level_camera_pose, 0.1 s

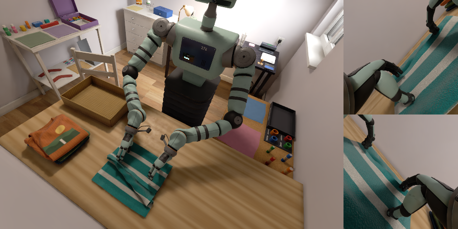R -140 763 375, -13 93 -34, -33 -37 -87, 58, tips 12 4 104, 18 75 105, 3 75 105. L 13 763 295, -21 93 -31, 53 37 76, 58, tips 12 -5 105, 18 -74 105, 3 -75 105. Base. Camera 794, 9 75 66, 99 -12 0
R465691344487593466467463413058t500500500i500500500m500500500 L503691324479593469553537576058t500500500i500500500m500500500 B500500500

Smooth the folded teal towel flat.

R466691345487593465467463413059t501499501 L504691325478593469553537576058t500501500
